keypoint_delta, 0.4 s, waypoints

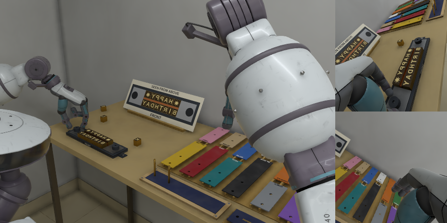R 175 275 670, 0 100 0, 64 0 77, 119, tips 21 -14 152, 30 130 154, 6 130 155. L -351 521 1128, 1 100 -1, -100 1 -10, 15, tips 21 -33 153, 23 -83 155, 9 -54 88. Base. Camera 562, 0 38 92, 100 -1 0

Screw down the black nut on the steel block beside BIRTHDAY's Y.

R501500500t500500500 L499500496509501479493501530t501500501i500500500m500500504 B500500500
